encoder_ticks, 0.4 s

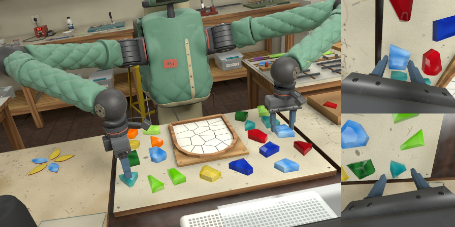R joints 112 48 -115 102 -78 79 -50, 793 -274 858, 0 0 -100, 99 17 0, 67. L joints 113 56 -117 119 97 -77 55, 673 272 825, 0 -1 -100, -6 -100 1, 54. Torso joints 479. Camera 1546 -165 1371, -90 6 -43, 13 98 -13
3318,2596,745,3205,1163,2949,1474,67,3331,2686,722,3399,3157,1169,2679,54,479

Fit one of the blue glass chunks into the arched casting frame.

3318,2596,744,3205,1162,2948,1474,67,3336,2686,721,3399,3161,1167,2678,39,480
